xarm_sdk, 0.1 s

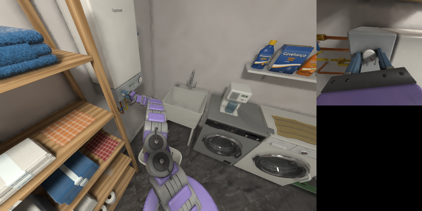R 868 -92 1260, 86 51 0, -12 20 97, 47. Base. Camera 46 91 1812, 62 -42 -66, -56 -83 0
arm.set_servo_cartesian([867.7, -92.0, 1260.4, 89.9, 13.7, 120.9])
arm.set_gripper_position(426)
base.move(0.0, 0.0, 0.0)

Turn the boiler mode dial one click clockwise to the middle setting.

arm.set_servo_cartesian([867.6, -92.2, 1260.3, 90.2, 13.8, 120.9])
arm.set_gripper_position(547)
base.move(0.0, -0.2, 0.0)
